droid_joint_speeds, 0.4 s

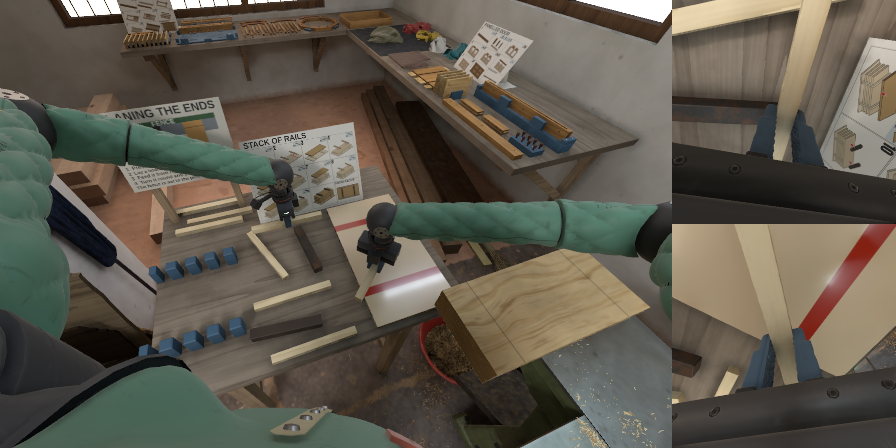R joints 75 26 -106 110 68 -74 -78, 600 36 867, 0 0 -100, -21 -98 0, 21. L joints 86 57 -119 107 74 -60 -1, 692 355 870, 4 2 -100, 84 55 4, 17. Torso joints 824. Base. Head 16 49. Camera 140 26 1580, 63 18 -76, 27 -96 0

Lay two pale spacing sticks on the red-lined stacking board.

[-0.07, 0.20, 0.08, 0.05, -0.05, -0.03, 0.72, 1.00, -0.06, -0.49, 0.11, -0.32, 0.14, -0.06, 0.15, 1.00, -0.001, 0.000, 0.000, 0.000, 0.00, 0.00]
